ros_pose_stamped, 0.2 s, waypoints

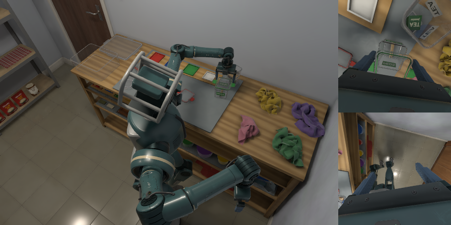R 384 -289 368, 0 0 -100, 0 -100 0, 110. L 367 556 135, 0 0 -100, 98 -22 0, 98. Base. Camera 253 -624 1254, -15 61 -78, 99 14 -9
right_pose: {position: {x: 0.3841, y: -0.2887, z: 0.3682}, orientation: {x: -1.000, y: 0.000, z: 0.000, w: 0.000}}
right_gripper: {position: 0.1100}
left_pose: {position: {x: 0.3667, y: 0.5560, z: 0.1350}, orientation: {x: -0.781, y: -0.625, z: -0.002, w: 0.002}}
left_gripper: {position: 0.0985}
base: {forward: 0.0000, left: 0.0000, turn_left: 0.000}

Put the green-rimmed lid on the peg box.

left_pose: {position: {x: 0.3645, y: 0.5632, z: 0.1280}, orientation: {x: -0.781, y: -0.625, z: 0.000, w: -0.012}}
left_gripper: {position: 0.0885}
